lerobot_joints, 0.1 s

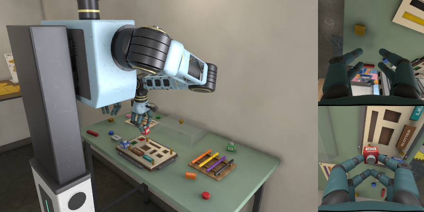R joints 67 5 -102 99 -119 77 89, 312 85 96, 5 7 -100, -98 -18 -6, 26, tips 19 -21 130, 19 21 130, -19 5 126, -19 -6 126. L joints 85 75 -121 101 -84 68 -48, 333 376 79, -29 -12 -95, 35 -94 1, 34, tips 18 25 131, 19 -26 131, -19 -26 131, -19 25 131. Torso joints 780. Base. Camera -318 -652 557, 67 66 -35, 70 -71 0
{"right_j1.pos": 67.2, "right_j2.pos": 4.6, "right_j3.pos": -102.2, "right_j4.pos": 99.4, "right_j5.pos": -118.9, "right_j6.pos": 77.4, "right_j7.pos": 89.3, "right_grip.pos": 23, "right_thumb_x.pos": 18.6, "right_thumb_y.pos": -20.8, "right_thumb_z.pos": 129.8, "right_index_x.pos": 18.6, "right_index_y.pos": 20.9, "right_index_z.pos": 130.2, "right_middle_x.pos": -18.6, "right_middle_y.pos": 4.7, "right_middle_z.pos": 125.6, "right_ring_x.pos": -18.6, "right_ring_y.pos": -6.0, "right_ring_z.pos": 125.6, "left_j1.pos": 85.3, "left_j2.pos": 75.0, "left_j3.pos": -121.0, "left_j4.pos": 100.6, "left_j5.pos": -84.2, "left_j6.pos": 67.6, "left_j7.pos": -48.3, "left_grip.pos": 31, "left_thumb_x.pos": 18.2, "left_thumb_y.pos": 25.1, "left_thumb_z.pos": 131.3, "left_index_x.pos": 18.6, "left_index_y.pos": -25.5, "left_index_z.pos": 131.1, "left_middle_x.pos": -18.6, "left_middle_y.pos": -25.5, "left_middle_z.pos": 131.2, "left_ring_x.pos": -18.6, "left_ring_y.pos": 25.2, "left_ring_z.pos": 130.8, "t1.pos": 780.3, "forward.pos": 0.0, "left.pos": 0.0, "turn_left.pos": 0.0}

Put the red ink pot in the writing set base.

{"right_j1.pos": 64.2, "right_j2.pos": -2.5, "right_j3.pos": -102.0, "right_j4.pos": 89.7, "right_j5.pos": -121.9, "right_j6.pos": 77.3, "right_j7.pos": 97.4, "right_grip.pos": 10, "right_thumb_x.pos": 18.6, "right_thumb_y.pos": -1.8, "right_thumb_z.pos": 122.4, "right_index_x.pos": 18.6, "right_index_y.pos": -10.1, "right_index_z.pos": 115.2, "right_middle_x.pos": -18.6, "right_middle_y.pos": -9.5, "right_middle_z.pos": 116.5, "right_ring_x.pos": -18.6, "right_ring_y.pos": 8.8, "right_ring_z.pos": 116.9, "left_j1.pos": 83.0, "left_j2.pos": 72.3, "left_j3.pos": -121.0, "left_j4.pos": 93.1, "left_j5.pos": -84.1, "left_j6.pos": 67.1, "left_j7.pos": -59.7, "left_grip.pos": 31, "left_thumb_x.pos": 18.2, "left_thumb_y.pos": 25.0, "left_thumb_z.pos": 131.3, "left_index_x.pos": 18.6, "left_index_y.pos": -24.8, "left_index_z.pos": 131.5, "left_middle_x.pos": -18.6, "left_middle_y.pos": -25.8, "left_middle_z.pos": 131.3, "left_ring_x.pos": -18.6, "left_ring_y.pos": 25.5, "left_ring_z.pos": 130.9, "t1.pos": 780.3, "forward.pos": 0.0, "left.pos": 0.0, "turn_left.pos": 0.0}
